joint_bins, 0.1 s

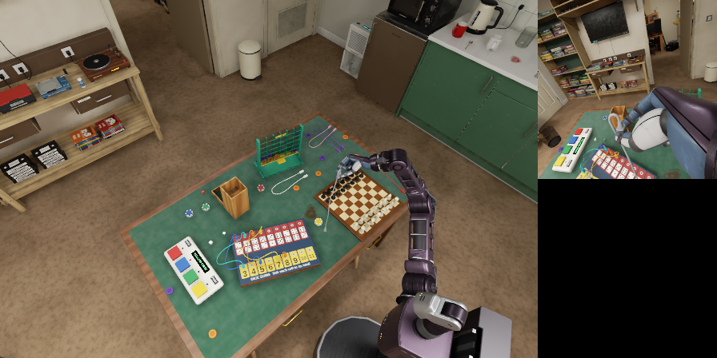R joints 133 72 -81 84 99 -78 69, 477 -351 562, 44 69 -57, 84 -54 0, 1, tips 13 30 104, 13 50 106, 6 37 55, -8 35 49, -18 34 44. Torso joints 602. Base. Camera 395 380 1472, 27 -52 -81, -88 -47 0

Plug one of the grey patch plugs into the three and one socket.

128 128 128 128 128 128 128 0 128 128 128 128 128 128 128 128 128 128 128 128 128 128 128 128 128 128 128
